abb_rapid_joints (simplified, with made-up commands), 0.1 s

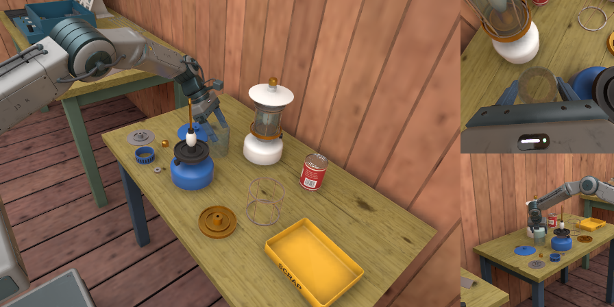R joints -5 66 18 58 -57 61 -78, 776 49 87, 26 -47 -84, -87 -50 1, 77. Torso joints 403. Base. Camera 257 -586 661, 52 58 -63, 77 -64 5
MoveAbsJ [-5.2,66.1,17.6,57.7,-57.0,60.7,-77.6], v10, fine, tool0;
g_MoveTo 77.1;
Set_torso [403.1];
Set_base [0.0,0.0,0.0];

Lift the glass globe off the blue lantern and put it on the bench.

MoveAbsJ [-5.1,66.1,17.6,57.9,-57.0,60.6,-77.5], v10, fine, tool0;
g_MoveTo 95.1;
